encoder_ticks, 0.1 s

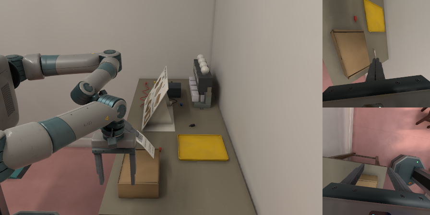R joints 101 44 -99 103 97 -87 -32, 606 -246 211, 0 0 -100, -100 0 0, 90. L joints 92 17 -94 120 -137 97 12, 640 -5 239, 73 0 -68, 68 0 73, 0. Torso joints 635. Base. Camera 766 -967 817, -2 90 -43, 100 2 0
3198,2547,916,3219,3153,1064,1683,90,3091,2238,978,3410,494,3150,2184,0,635,0,0,2048

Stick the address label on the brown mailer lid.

3198,2546,917,3218,3153,1064,1683,90,3052,2238,944,3406,442,3135,2199,0,635,0,0,2048
